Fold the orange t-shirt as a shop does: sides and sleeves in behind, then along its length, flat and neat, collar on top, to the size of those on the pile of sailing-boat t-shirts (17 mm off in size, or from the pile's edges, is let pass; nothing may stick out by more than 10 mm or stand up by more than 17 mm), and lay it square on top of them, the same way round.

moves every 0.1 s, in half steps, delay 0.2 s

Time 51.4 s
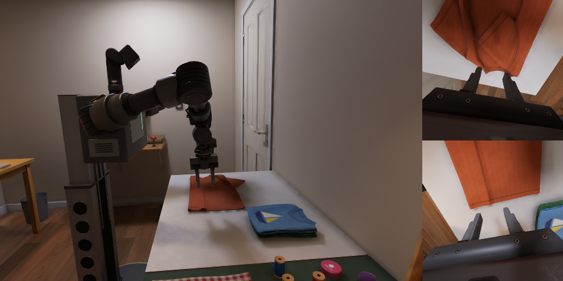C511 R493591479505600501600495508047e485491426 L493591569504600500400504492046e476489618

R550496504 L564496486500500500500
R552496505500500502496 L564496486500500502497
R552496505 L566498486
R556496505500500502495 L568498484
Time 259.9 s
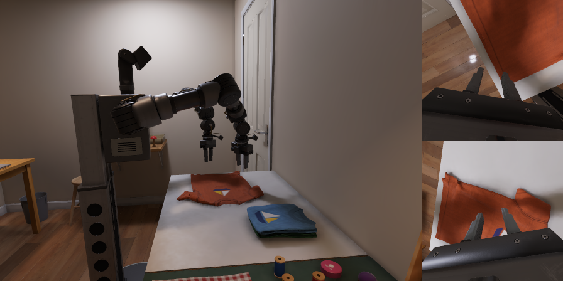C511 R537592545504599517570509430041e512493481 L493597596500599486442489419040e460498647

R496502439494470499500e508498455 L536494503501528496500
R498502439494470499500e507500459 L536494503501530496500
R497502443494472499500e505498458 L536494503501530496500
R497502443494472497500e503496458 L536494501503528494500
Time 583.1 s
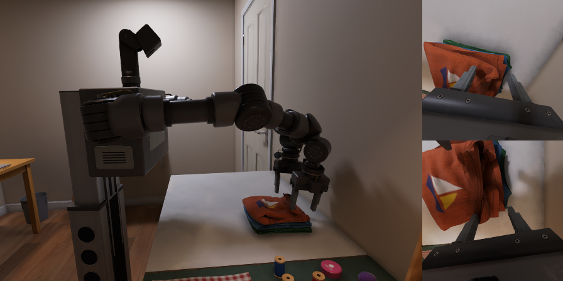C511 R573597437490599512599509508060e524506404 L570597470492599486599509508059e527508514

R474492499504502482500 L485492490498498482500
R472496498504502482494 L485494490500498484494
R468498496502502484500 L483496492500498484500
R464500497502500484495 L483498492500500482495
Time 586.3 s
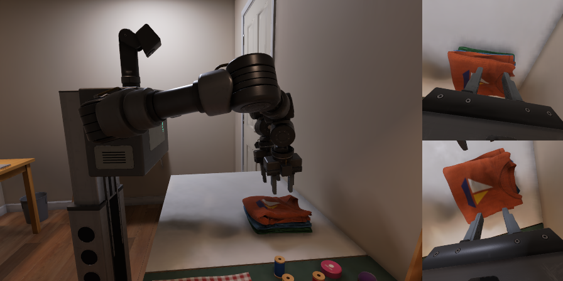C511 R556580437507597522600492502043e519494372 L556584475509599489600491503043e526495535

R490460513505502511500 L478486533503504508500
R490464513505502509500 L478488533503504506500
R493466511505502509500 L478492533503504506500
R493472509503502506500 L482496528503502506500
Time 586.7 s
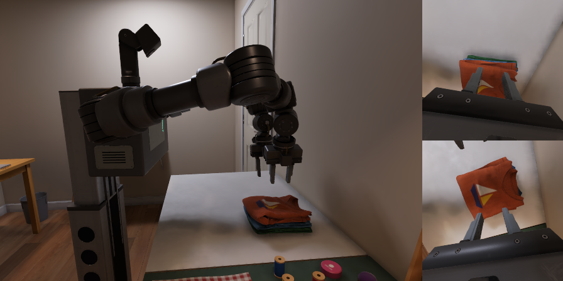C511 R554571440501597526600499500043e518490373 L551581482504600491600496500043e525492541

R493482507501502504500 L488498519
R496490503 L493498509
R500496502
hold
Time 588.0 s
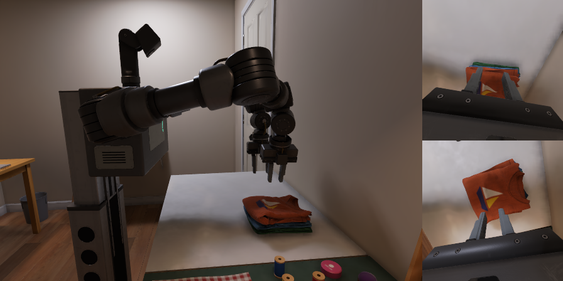C511 R550576444498598521600502503027e520492378 L548580486501600492600499499043e524492545

R482550516490494497494
R482550518490494499500
R481550520490496499500
R483546520490498499500
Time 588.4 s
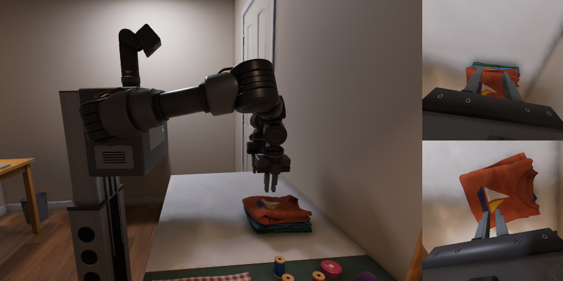C511 R547587447498599514600501507013e522497386 L548580486501600492600499499043e524492545

R481544520490500499497
R486534518492500499500
R488524513
R493512505498500500500
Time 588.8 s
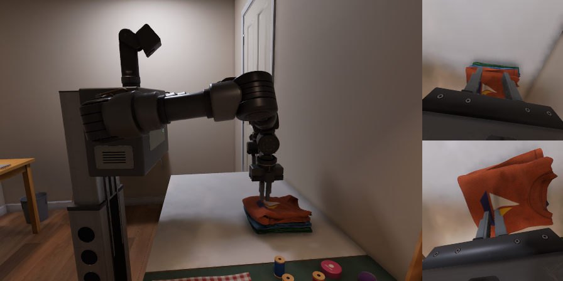C511 R544596452499600507600501508010e524502394 L548581486501600492600499499043e524492545

R498504502
hold
hold
hold
R500502500
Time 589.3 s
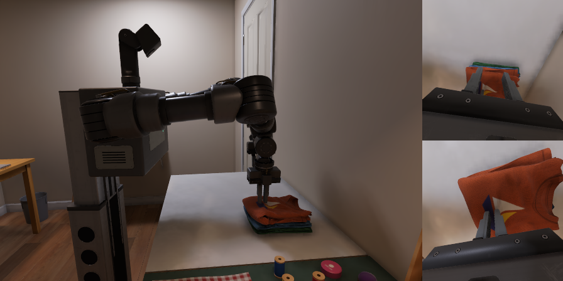C511 R543598452499600506600501508010e524503396 L548580486501600492600499499043e524492545

R500506500
R500510500
R498512500
R498512500
R500510500
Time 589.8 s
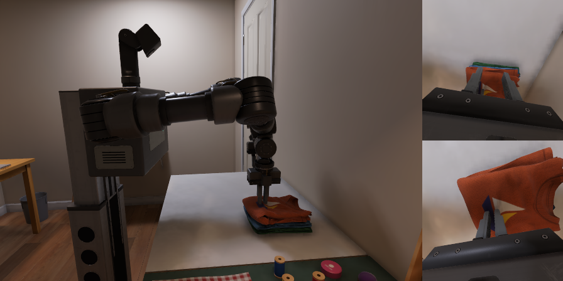C511 R543599452499600506600501508010e524505396 L548580486501600492600499499043e524492545

R502510500
R500510500
R498508500
R500506500
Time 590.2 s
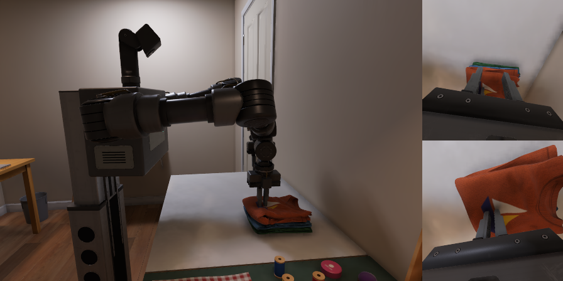C511 R543601452499600506600501508010e524506396 L548580486501600492600499499043e524492545

R500508500
R500508500
R498508500
R500506500
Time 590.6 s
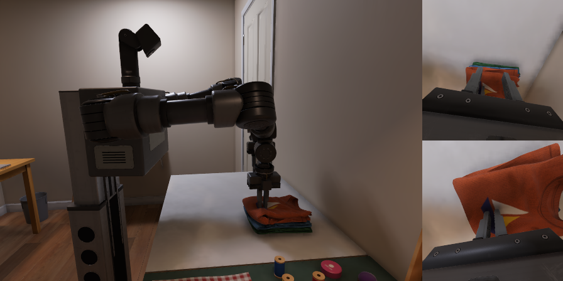C511 R543603452499600506600501508010e524507396 L548580486501600492600499499043e524492545

R500506500
R500506500
R498508500
R500508500
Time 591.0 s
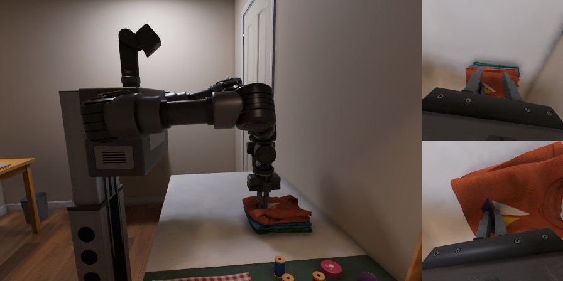C511 R543604452499600506600501508010e524508397 L548580486501600492600499499043e524492545

R500506500
hold
R500500500
hold
hold
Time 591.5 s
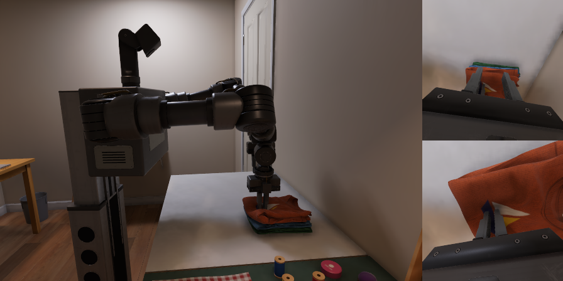C511 R543605452499600506600500508010e524509397 L548580486501600492600499499043e524492545

hold
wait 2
R500494500
R500484498500500500504
R501474496502500498500
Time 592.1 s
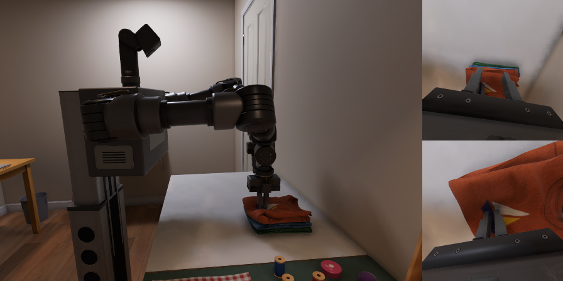C511 R543605452499600506600501508010e524509397 L548580486501600492600499499043e524492545

R501470494
R501470490504500501500
R503470488506500501503
R504474480508500501500
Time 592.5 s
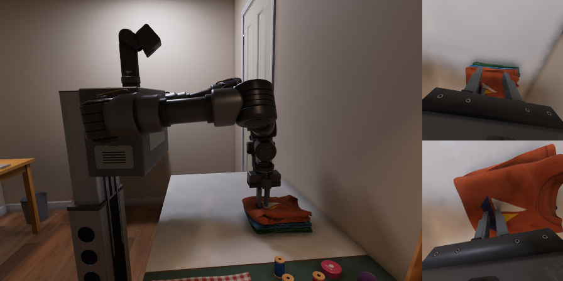C511 R543599451500600508600500508014e524505393 L548580486501600492600499499043e524492545

R507478473510500501504
R508486469510500501500
R506492469510500501500
R506502469508500501500
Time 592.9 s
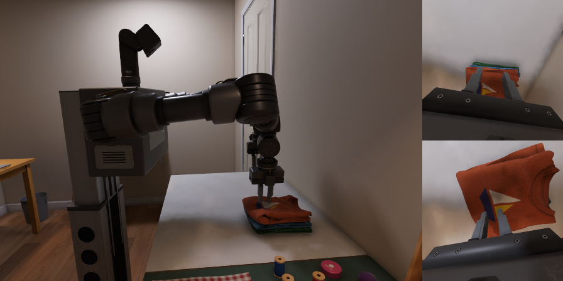C511 R544595446499599514600500508021e523503384 L548580486501600492600499499043e524492545

R506508470506500501503
R503512476504500501500
R502510484504500501500
R501506492
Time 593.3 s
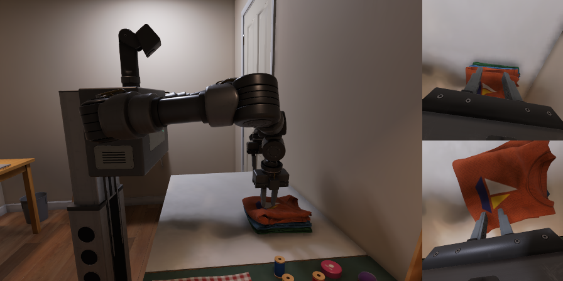C511 R546596440499598519600500508024e521504376 L548580486501600492600499499043e524492545

hold
hold
hold
hold
R500502500 L506504499
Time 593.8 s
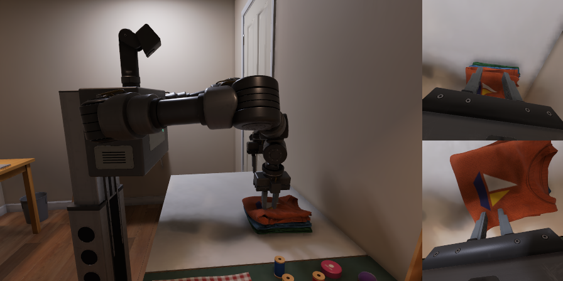C511 R546597439498598520600500508024e521505375 L548580486501600492600499499043e524492545

R500504500 L513510496502498500497
R500508500498500500500 L519518494
R500508500 L525524491504496501500
R500510500496500499500 L530528490504496501500
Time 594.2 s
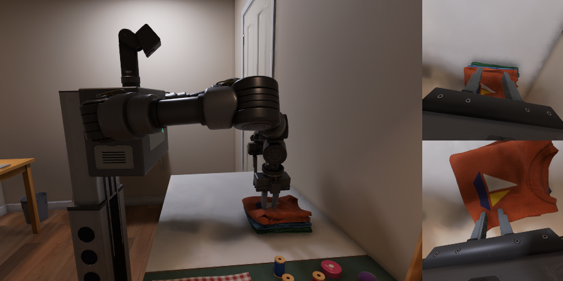C511 R546597439498598519600500508024e521506375 L551582485501600493600499500043e525493542

R500510500 L532530490504496501500
R498512500496500499500 L530532490504496501495
R498510500 L528532487504496499493
R500510500496500499500 L526532487504496499500
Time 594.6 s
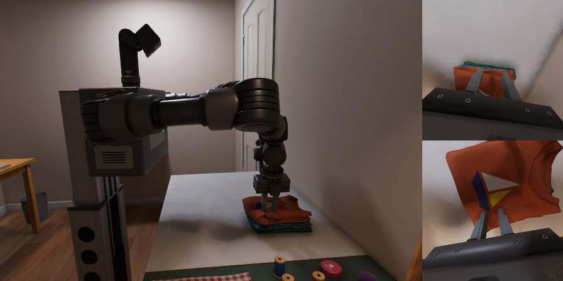C511 R546600439499599517600500508024e522507377 L557589483500600496600500503036e527498535

R500510500496500499500 L526534489504496501500
R500512500496500499500 L524534489504496501500
R500512500496500499500 L521536491504496499497
R500510500 L519536490504498499500
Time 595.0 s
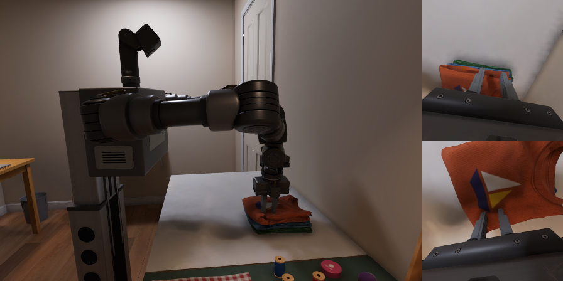C511 R546602439499599514600500508024e522508379 L562596481499600499600501506033e527503526

R498510502498500500500 L515534490506498501500
R498508500498500500500 L513528492
R500506500 L509520493
R502504500498500500500 L504510499502500498500
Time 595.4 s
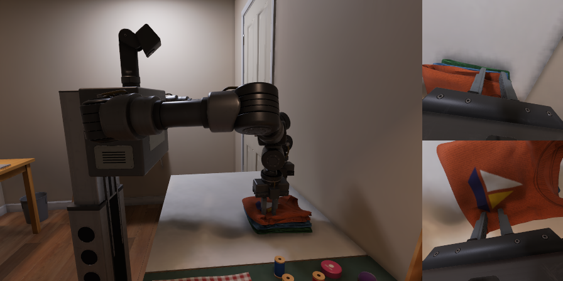C511 R545604439499599513600500508024e523509380 L566603479499600502600501508030e527509518

hold
hold
hold
hold
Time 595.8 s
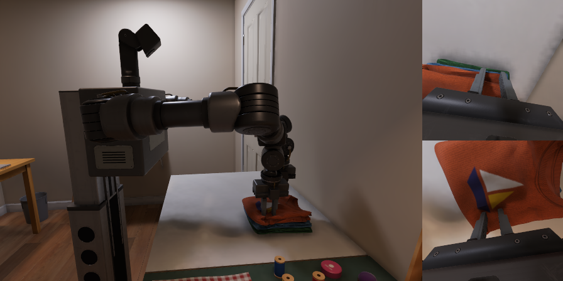C511 R546604439499599512600500508024e523509381 L566604479500600503600500508030e527510517

R500502500
hold
hold
R500504500
hold
hold
hold
R500504500
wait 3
L502506498
L502510498
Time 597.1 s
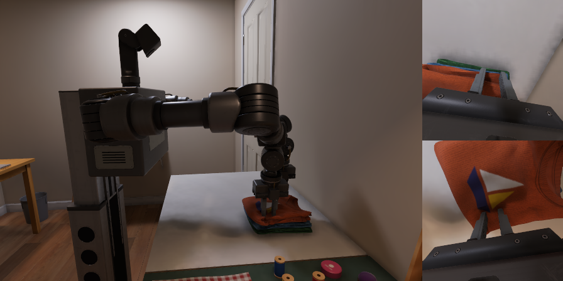C511 R546604439499599512600500508024e523509381 L566604479500600503600500508030e527510517

L502512496
L502510498
R500504500 L502508498500500500497
L502506500500500500496
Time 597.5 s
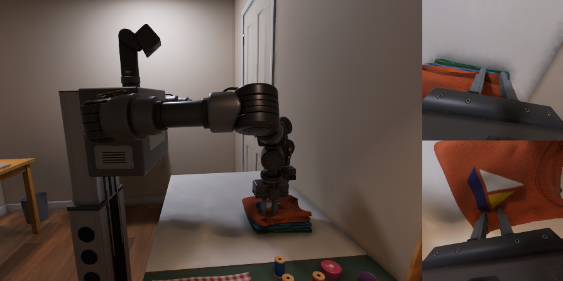C511 R546604439499599512600500508024e523509381 L566606478500600503600500508030e527511516

L500502500500500500509
L500500500
hold
hold
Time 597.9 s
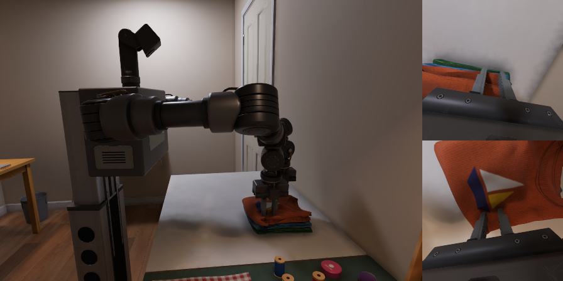C511 R546604439499599512600500508024e523509381 L567607478500600503600500508027e527512516

hold
hold
hold
hold
L500502500
L500504500
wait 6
L500504498
L501504494
L501502492
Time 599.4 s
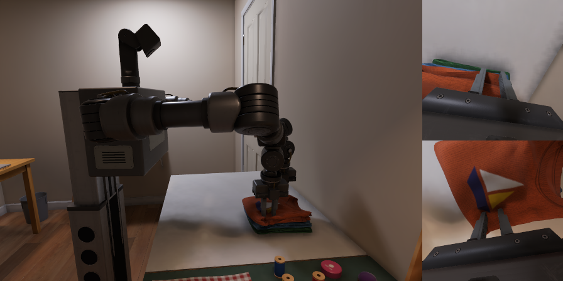C511 R545604439499599512600500508024e523509381 L567607478500600503600500508029e527512516

L501502492
L501504492
L501504492
L501502490
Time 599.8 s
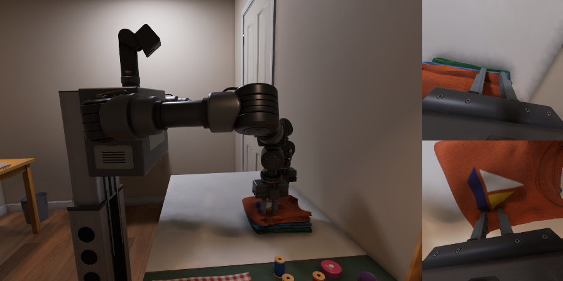C511 R545604439499599512600500508024e523509381 L567607477500600503600500508029e527512514

R502506500 L501504490
L501504492
R500504500
L500504498
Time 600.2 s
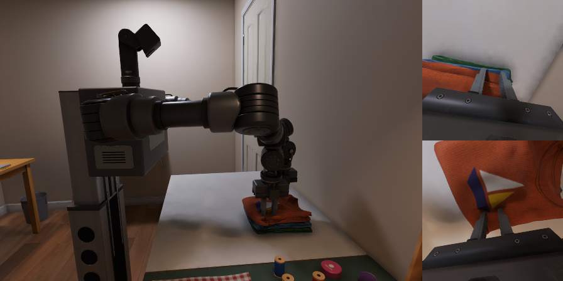C511 R546604439499599512600500508024e523509381 L567607475500600503600500508029e527513512

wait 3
L500502498
L500498500498500500500
L500492502496500499500
L501482504496500501500
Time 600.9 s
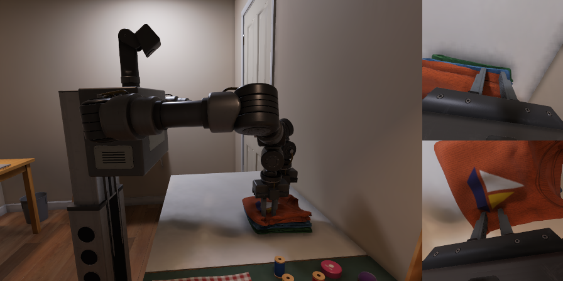C511 R545604439499599512600500508024e523509381 L567607475500600503600500508029e527513513

L502474502494500501503
L506470501494500499500
L510470501496500499504
L512472500496500499500
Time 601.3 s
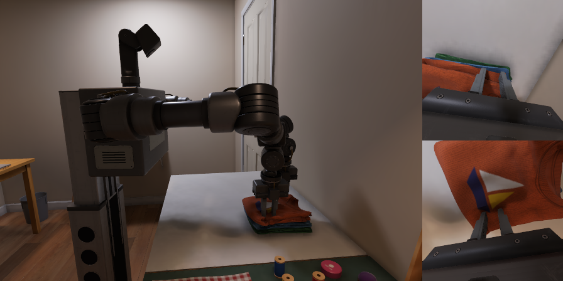C511 R546604439499599512600500508024e523509381 L567603475500600500600500508029e527509517

L514478498496500499500
L517488494496500499500
L519494490496500499504
L520498482
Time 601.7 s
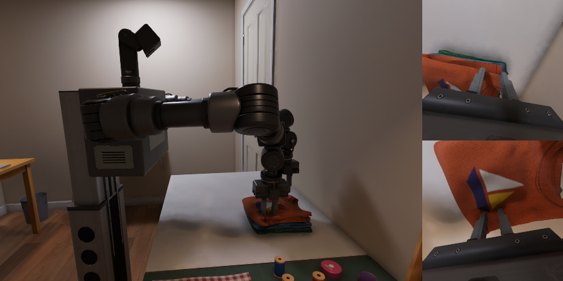C511 R546604439499599512600500508024e523509381 L570597475500600497600500508033e527507517

L521500476498500500500
L517500478
L514500486
L509498493
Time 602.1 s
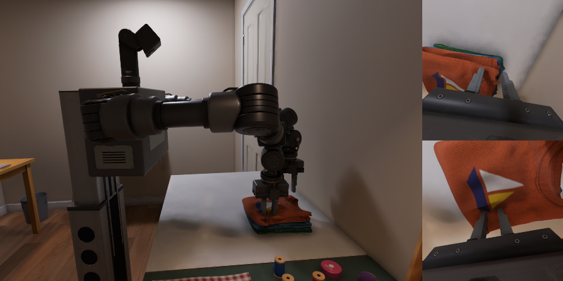C511 R546604439499599512600500508024e523509381 L574597471500600495600500508037e526509510

hold
hold
hold
L504504501498500502500
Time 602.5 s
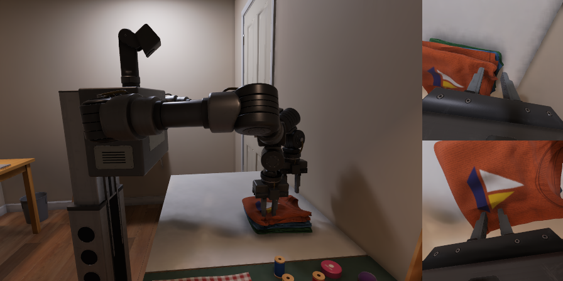C511 R546604439499599512600500508024e523509381 L575597470501600495600500508037e526509508

L506508501498500502496
L508514503499500504500
L508516503499500504493
L506518503499500504500
L504518502499500504500
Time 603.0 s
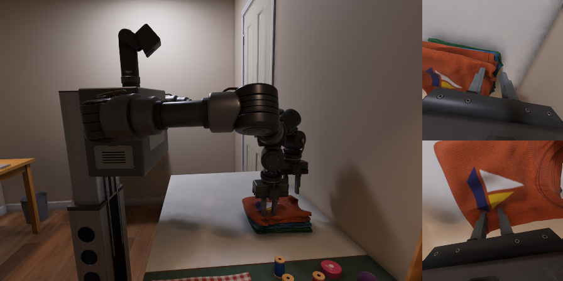C511 R546604439499599512600500508024e523509381 L576598471498600494600502508031e525512504

L502518502499500504500
L500518502499500504500
L500516502
L500512500500500502491
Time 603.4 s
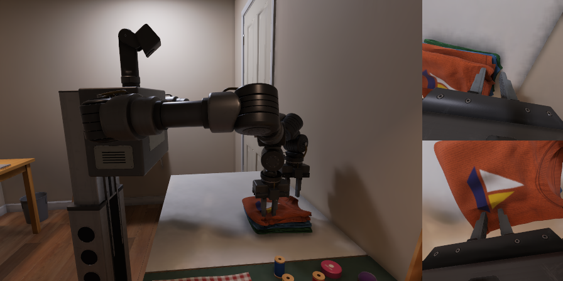C511 R546604439499599512600500508024e523509381 L577602471496600493600505508030e524517500

L496508499
L494504499500500500485
L494500499
L494500499500500500492
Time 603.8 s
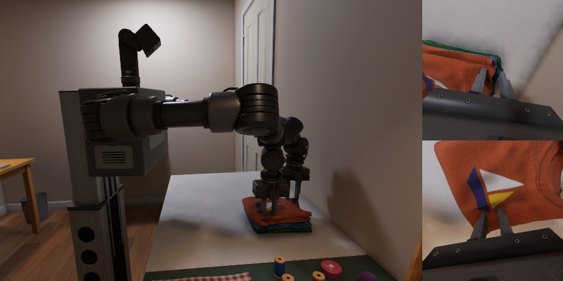C511 R546604439499599512600500508024e523509381 L576604471494600493600506508016e524518500

L494502499
L494502499500500500497
L494500499
L492500501
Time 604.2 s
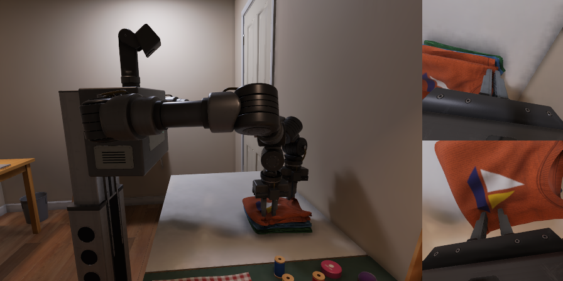C511 R546604439499599512600500508024e523509381 L575604471495600493600506508002e524517502

L494502499
hold
hold
hold
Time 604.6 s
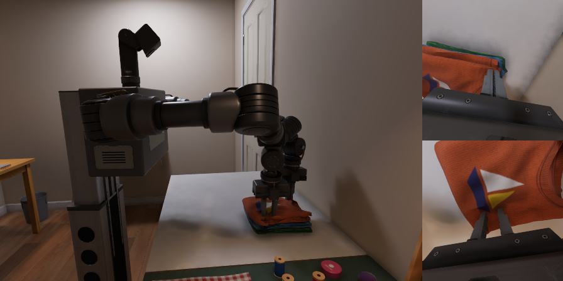C511 R546604439499599512600500508024e523509381 L574604471495600493600506508002e525516504

hold
L500498502
L500496502
L502494502502500498500
L501494504
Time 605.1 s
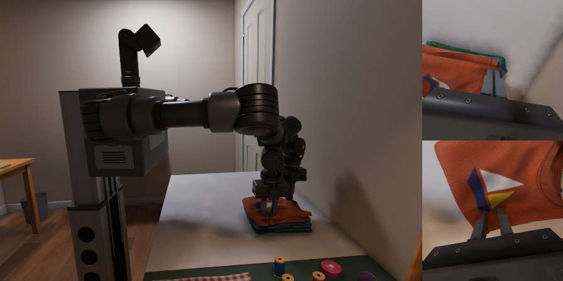C511 R546604439499599512600500508024e523509381 L574604471495600493600506508002e525516505

L503496504502500498500
L505498507502500496500
L505502507
L507502509
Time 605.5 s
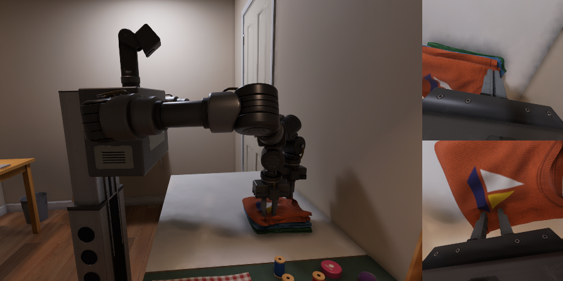C511 R546604439499599512600500508024e523509381 L574603472496600495600504508002e525515505

L507504509500500498500
L505502507
L503502504
hold
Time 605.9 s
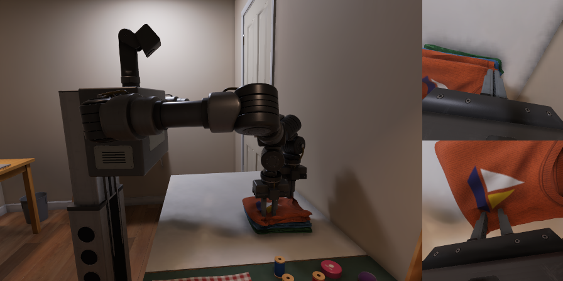C511 R546604439499599512600500508024e523509381 L575603473498600495600502508002e526515507

hold
hold
L500502500502500498500
L500504500502500496510
L504504501501500496507
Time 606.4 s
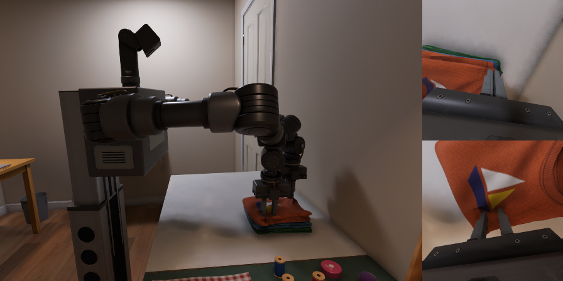C511 R546604439499599512600500508024e523509381 L576603474498600495600502508002e526515507

L508504501500500498511
L508502501
L508500499500500500515
L510498499
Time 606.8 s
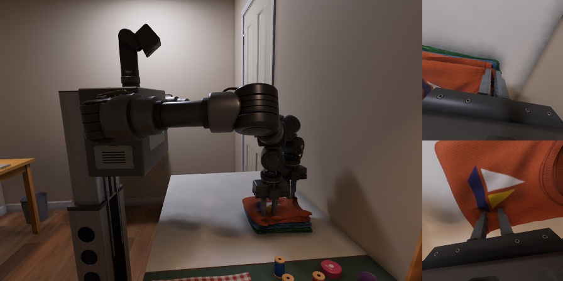C511 R546604439499599512600500508024e523509381 L576604474500600496600500508015e525515506

L510496501500500500504
L508492501
L506486501
L504482501
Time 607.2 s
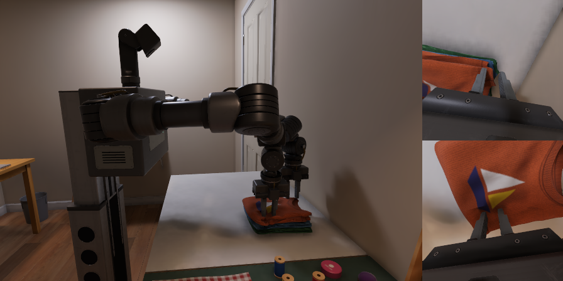C511 R546604439499599512600500508024e523509381 L578604474500600496600500508028e525516504

L502478500500500500504
L494476497500500498500
L487474492501500496500
L477474489
